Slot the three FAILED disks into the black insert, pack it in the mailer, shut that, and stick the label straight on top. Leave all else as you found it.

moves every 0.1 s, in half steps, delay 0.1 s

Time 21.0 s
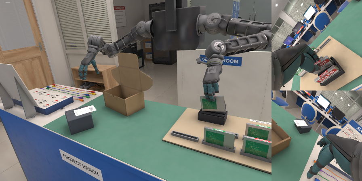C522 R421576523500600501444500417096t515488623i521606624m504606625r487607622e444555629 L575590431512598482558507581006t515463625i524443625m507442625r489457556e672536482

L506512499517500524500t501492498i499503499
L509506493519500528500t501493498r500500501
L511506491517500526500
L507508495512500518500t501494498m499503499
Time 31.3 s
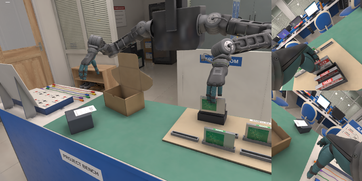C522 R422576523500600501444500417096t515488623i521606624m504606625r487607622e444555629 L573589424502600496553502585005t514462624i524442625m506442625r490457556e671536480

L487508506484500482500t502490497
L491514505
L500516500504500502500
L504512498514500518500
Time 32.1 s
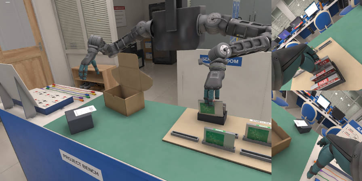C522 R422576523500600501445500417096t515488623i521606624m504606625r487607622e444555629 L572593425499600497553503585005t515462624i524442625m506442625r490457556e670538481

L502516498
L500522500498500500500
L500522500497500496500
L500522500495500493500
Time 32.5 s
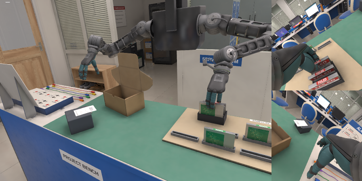C522 R422576523500600501444500417096t515488623i521606624m504606625r487607622e444555629 L573596425494600500552503585005t515462624i524442625m506442625r490457556e672537482

L500516500
L500510500
hold
hold
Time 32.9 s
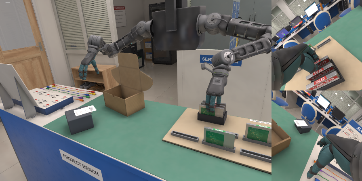C522 R421576523500600501444500417096t515488623i521606624m504606625r487607622e444555629 L573599425496600498553504585005t515462624i524442625m506441625r490457556e671539482

Lt501495498i499503499m500502499
Lt499500500i500501500m500501500
Lt500502500i500498500m500498500
Lt500504500i500496500m500496500
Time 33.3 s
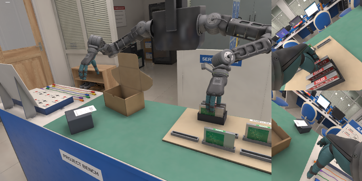C522 R421576523500600501444500417096t515488623i521606624m504606625r487607622e444555629 L573599425496600498552503585006t515462624i524441626m506441625r490457556e671539482

Lt500504500
Li500498500m500499500
Lt500504500m500501500
Lt500504501
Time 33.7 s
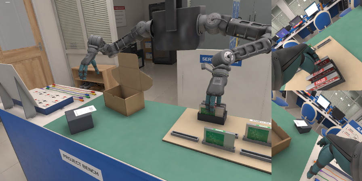C522 R421576522500600501444500417096t515488623i521606624m504606625r487607622e444555629 L573599424497600498552503585011t515464624i524438625m506438625r490457556e671539482

Lt500505501
hold
L502496504
L502480504t499505500
L503462506503502504500
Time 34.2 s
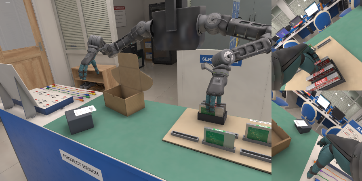C522 R421576522500600501444500417096t515488623i521606624m504606625r487607622e444555629 L573599425497600498552503585012t515466624i524438625m506439625r490457556e671539482

L509450511509504511500
L514460520518506518500
L517480526523508525500t501500500r500501503
L513496522519506523500t501499500m500499500r500503506
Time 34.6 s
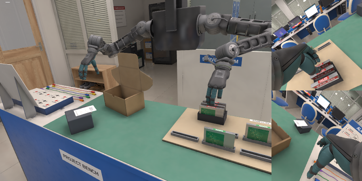C522 R421576523500600501445500417096t515488623i521606624m504606625r487607622e444555629 L574591427490599504554502584017t514470624i524438625m506439625r490457556e675532483

L507500511510504513500r500503507
Lr500501506
Lr500500504
Lr500500503
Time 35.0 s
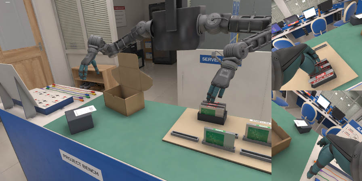C522 R422576523500600501444500417096t515488623i521606624m504606625r487607622e444555629 L575590430480597514557500582016t515469624i524438625m506438625r490460563e678526486

hold
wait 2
Li500498500
Lt500507502i500490503m500495502r500501503
Lt500522503i499477503m500482503r500501519
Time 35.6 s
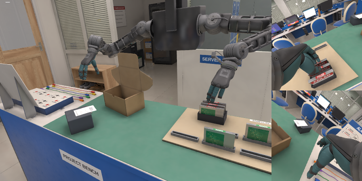C522 R421576523500600501444500417096t515488623i521606624m504606625r487607622e444555629 L575590430480597514557500582016t515469624i524438625m506438625r490460566e678527486

Lt500533501i499465500m499473503r498479547
Lt500535497i497467496m498463499r498445552
Lt500524496r498439535
Lm499483497r500453509
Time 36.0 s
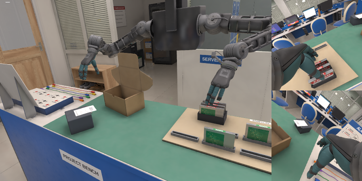C522 R421576523500600501444500417096t515488623i521606624m504606625r487607622e444555629 L575590430480597514557500582078t515500626i523403627m505410628r488442613e678527486

Lr500481498
Lm500498499r500491498
L500508500t500492501i500505501m500505500r500503499
L500530502
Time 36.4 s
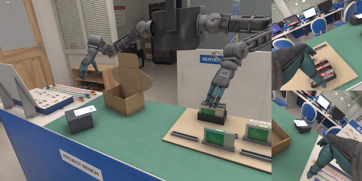C522 R421576523500600501444500417096t515488623i521606624m504606625r487607622e444555629 L575590430480597514557500582096t515512623i521395624m504393625r488396622e678527486

L500550502i500505501m500505500
L500554502i500500499m500504500r500503500
L500548500500498500500m500504499
L500546500i500496498m500503500
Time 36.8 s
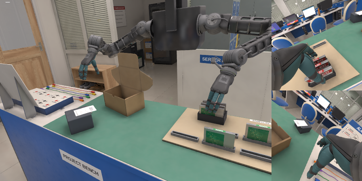C522 R421576523500600501444500417096t515488623i521606624m504606625r487607622e444555629 L575598431480597514557500582087t515504624i521405627m504400625r488401621e677530485

L500544500
L500542500
L500536500t500498501i501492498m500501500
L500522500t500493501i500495499m500502500
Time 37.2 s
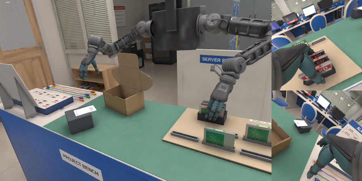C522 R421576523500600501444500417096t515488623i521606624m504606625r487607622e444555629 L575607431480597514556500583085t515504624i520405627m504402625r488402621e676534485

Lt500487501i500499500m500504500r500503500
Lt500487501i500503501
Lt500506499i500498499m500498500r500499500
Lt500509499i501497498r500498500
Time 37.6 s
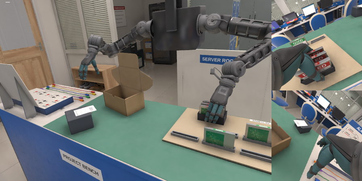C522 R422576523500600501444500417096t515488623i521606624m504606625r487607622e444555629 L575610431480597514556500583077t515496625i521402627m504406625r488404621e675535485

Lt500506499i500496498m500504500r500504500
Li500494498m500505500
Lr500505500
Lm500505500r500505500
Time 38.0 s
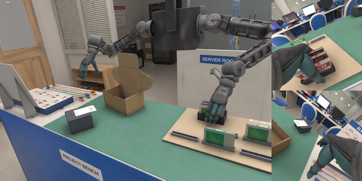C522 R421576523500600501444500417096t515488623i521606624m504606625r487607622e444555629 L575610431480597514556500583083t515503624i521402627m504408625r488407621e675535485

Lm500505500r500505500
Lm500505500r500505500
Lm500505500r500505500
Lt500497500i500497499m499500500r500497500
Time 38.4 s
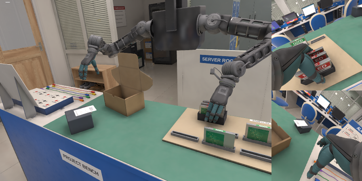C522 R421576523500600501444500417096t515488623i521606624m504606625r487607622e444555629 L575610431480597514556500583081t515503624i521400626m504412625r488412621e675535485

Lt500489501i500502500m500502499
Lt501478501i500508502m500505499
Lt501470499i500513503m500509499r499500500
Lm500510499r500503500
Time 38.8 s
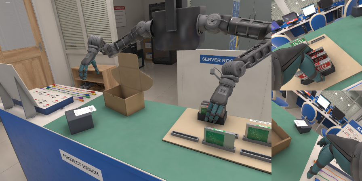C522 R422576523500600501444500417096t515488623i521606624m504606625r487607622e444555629 L575610431480597514556500583073t515497625i521405627m504413625r488410621e675535485

Lt501473498m500512499r500504500
Lr500504500
Lr500502500
Lm500512498r500501500
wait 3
L498490500
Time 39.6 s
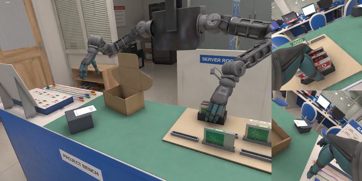C522 R422576523500600501444500417096t515488623i521606624m504606625r487607622e444555629 L575610431480597514556499583069t516495625i521409628m504413625r487412621e675535485

L498476500
L498446498
L500420496
L502400496
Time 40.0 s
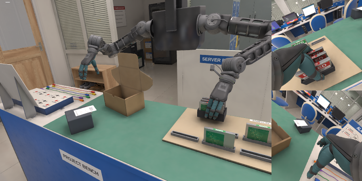C522 R421576523500600501444500417096t515488623i521606624m504606625r487607622e444555629 L575603431480597514556500583069t516495625i521409628m504413625r487412621e676533485

L502398500
L500398500
L500402500
L500430500
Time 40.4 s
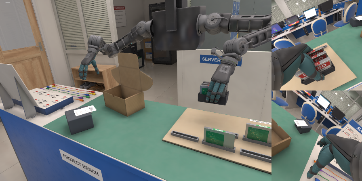C522 R421576523500600501444500417096t515488623i521606624m504606625r487607622e444555629 L575583431480597514556500583069t516495625i521409628m504413625r487412621e679525486

L500468500
L500494500
Lt499474497i500504500
hold
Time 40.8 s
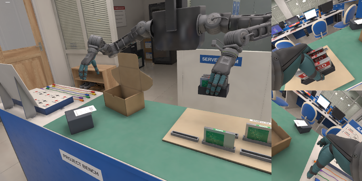C522 R421576523500600501444500417096t515488623i521606624m504606625r487607622e444555629 L575577431480597514556500583069t516495625i521409628m504413625r487412621e679522487

hold
Lm501514499r500503500
L500498498
hold
L500498498
L500498498
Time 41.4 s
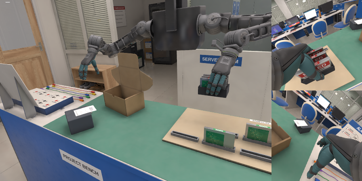C522 R421576523500600501444500417096t515488623i521606624m504606625r487607622e444555629 L575577431480597514556500583068t515493625i521409628m504411626r487411621e679523487

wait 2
R500496500 L500494500
R500486500e500486500 L500482500e500482500
R500468500e500468500 L500466498e500466500
R500452498e500454498 L500450498e500454500
R500446498e498450498 L500446498e500452500
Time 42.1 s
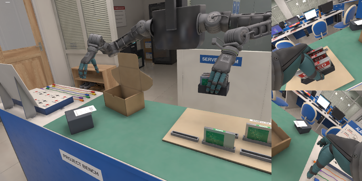C522 R422573523500600501444500417096t515488623i521606624m504606625r487607622e444553629 L575574431480597514556500583068t515493625i521409628m504411626r487411621e679520487

R500448498e498452498 L500446500e500452500
R500456500e500456500 L500452498e500454500
R500472500e502464502 L500470500e500462500
hold
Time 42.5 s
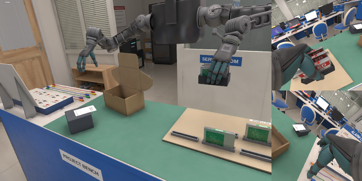C522 R422562523500600501444500417096t515488623i521606624m504606625r487607622e444543628 L575564430480597514556500583068t515493625i521409628m504411626r487411621e679510487

Lt499476498r501504500
hold
hold
hold
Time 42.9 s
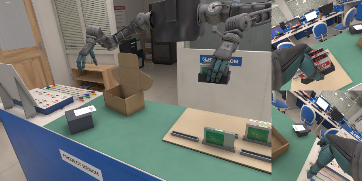C522 R422561523500600501444500417096t515488623i521606624m504606625r487607622e444541629 L575563431480597514556500583068t515493625i521409628m504412626r488411621e679508487

hold
B500505491
B500515475
B500526455
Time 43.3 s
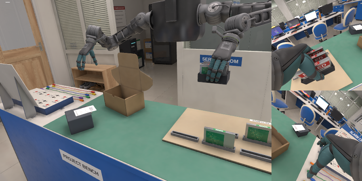C522 R421561525499600501443500418096t515488623i521606624m504606625r487607622e445541629 L573563430480597514557500582068t515493625i521409628m504412626r488411621e679508486

B499534441
B498539434
B496538435
B495533444
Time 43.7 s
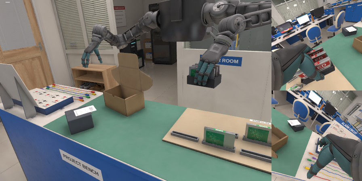C522 R426561542500600501431500428096t515488623i521606624m504606625r487607622e463541641 L560563424483597517570500572068t515493625i521409628m504412626r488411621e674508464

B495523459
B497512478
hold
hold
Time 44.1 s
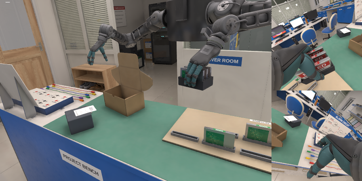C522 R431561553500600501424500435096t515488623i521606624m504606625r487607622e481541649 L553562422485597519577500564068t515493625i521409628m504412626r488411621e668508448

hold
hold
hold
hold
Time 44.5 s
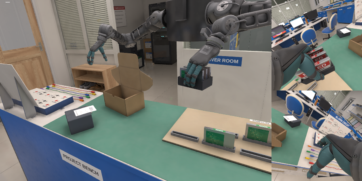C522 R430561553500600501424500435096t515488623i521606624m504606625r487607622e481541649 L553563422484597519577500564068t515493625i521409628m504412626r488411621e668508448

L481504504500516500500
L463512510500530500500
L448516512500538500500
L448516512500538500500
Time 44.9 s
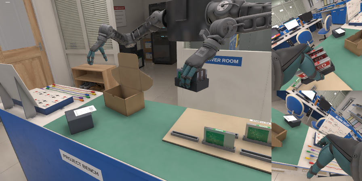C522 R430561553500600501424500435096t515488623i521606624m504606625r487607622e481541649 L548564424487597521584500554068t515493625i521409628m504412626r488411621e665512446

L452516512500540500500
L452516512500540500500
L450516512498538500500
L450516512498538502500
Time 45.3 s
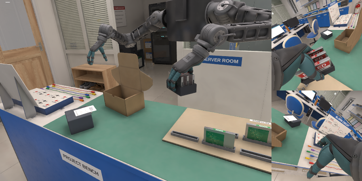C522 R430561553500600501424500435096t515488623i521606624m504606625r487607622e481541649 L538568426494597524596499529068t515493625i521409628m504412626r488411621e654523443

L450516514500538502500
L450516516500538500500
L447516520500538500500
L445516523498540500500
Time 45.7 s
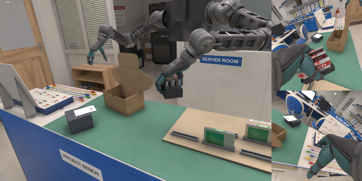C522 R430561553500600501424500435096t515488623i521606624m504606625r487607622e481541649 L528572430499597524600500502068t515493625i521409628m504412626r488411621e641531441

L443516525498540500500
L440514529500538500500
L437514535500538500500
L435514540500538500500
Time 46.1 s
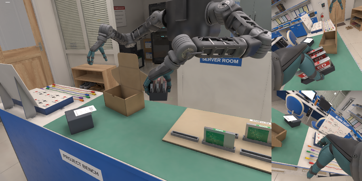C522 R430561553500600501424500435096t515488623i521606624m504606625r487607622e481541649 L517576435506597524597500475068t515493625i521409628m504412626r488411621e624537441

L430516548500538500500
L427514554500536500500e403498518
L426512560498534502500
L430508564498530502500
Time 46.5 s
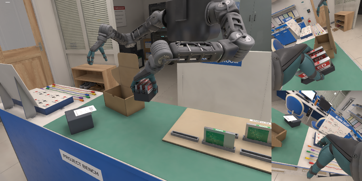C522 R430561553500600501424500435096t515488623i521606624m504606625r487607622e481541649 L503579445512597521587500450068t515493625i521409628m504412626r488411621e605539444

L433506568500524500500
L435504571500518500500
L437502571500516500500
L439502571500514500500
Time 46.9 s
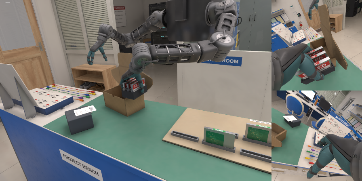C522 R430561553500600501424500435096t515488623i521606624m504606625r487607622e481541649 L490581459515597519578500437068t515493625i521409628m504412626r488411621e588538450

L441502571500514500500
L441502571500514502500
L439500571498514502500
L443502568498512500500
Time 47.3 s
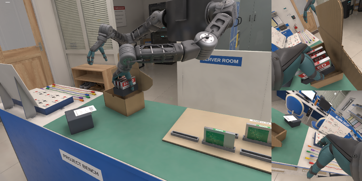C522 R430561553500600501424500435096t515488623i521606624m504606625r487607622e481541649 L478582473517597517571500429068t515493625i521409628m504412626r488411621e574537459

L462500544500508500500
L486498518i500502500r500504501
hold
hold
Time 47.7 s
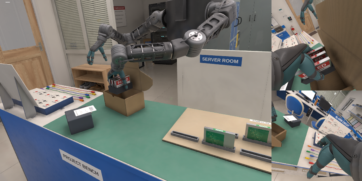C522 R430561553500600501424500435096t515488623i521606624m504606625r487607622e481541649 L472582481518597516567500426068t515493625i521409628m504412626r488411622e564534467

hold
L498498500
L500498500
L509502505500502502500e514504488
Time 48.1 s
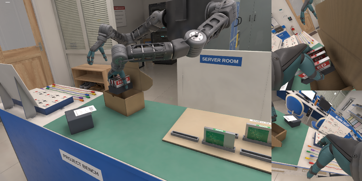C522 R430561553500600501424500435096t515488623i521606624m504606625r487607622e481541649 L472582481518597516567500426068t515493625i521409627m504411626r488411622e565534467

L519508512
L521522513t498474497i501504501m500517498
L515534512500502500500
L505544507
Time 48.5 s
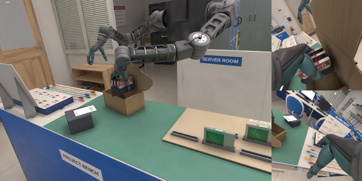C522 R430561553500600501424500435096t515488623i521606624m504606625r487607622e481540649 L475586483517597516567500425068t515493625i521409628m504412626r487411622e568537465

L502550502
L498554500
L500554500
L498554500
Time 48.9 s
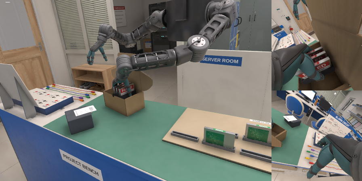C522 R430561553500600501424500435096t515488623i521606624m504606625r487607622e481540649 L476596484518597516566500425068t515493625i521409628m504412626r487411622e568540467

L498552500
L498548498
L500538500t500474497i499504500m501516498
L498528498
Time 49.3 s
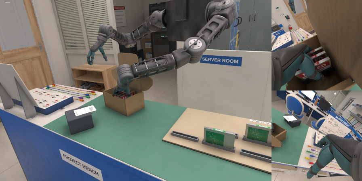C522 R430561553500600501424500435096t515488623i521606624m504606625r487607622e481540649 L476607484518597516566500425068t515493625i521409628m504412626r487411622e566543472

L498518500
L498508500
hold
hold
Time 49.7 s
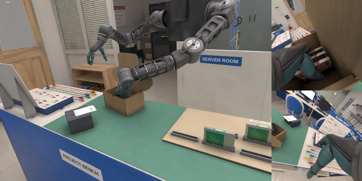C522 R430561553500600501424500435096t515488623i521606624m504606625r487607622e481540649 L476611484517597516566500425068t515493625i521410627m504412626r487411622e565543474

hold
L500500498t500487499i500502500m500508499r500502500
Lt501500500i500501500m500501500r500501500
Lt500502500i500498500m500498500r500498500
Lt500504500i500496500m500496500r500495500
L500500500i500495500m500496500
hold
